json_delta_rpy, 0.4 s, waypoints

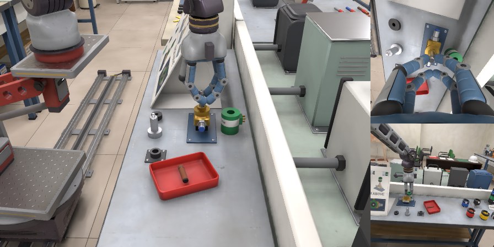R 811 -344 101, 1 -1 -100, 94 34 0, 7, tips 18 -12 146, 18 11 147, -18 7 146, -18 -5 146. Base. Camera 866 -1019 463, -12 83 -54, 99 13 -2

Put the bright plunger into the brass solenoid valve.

{"arm": {"position": {"x": 0.0, "y": 0.0, "z": -8.8}, "grip": 0.00, "thumb": {"thumb_x": 0.0, "thumb_y": 7.2, "thumb_z": -2.7}, "index": {"index_x": 0.0, "index_y": -10.9, "index_z": -4.1}, "middle": {"middle_x": 0.0, "middle_y": -8.2, "middle_z": -3.7}, "ring": {"ring_x": 0.0, "ring_y": 8.5, "ring_z": -3.6}}}
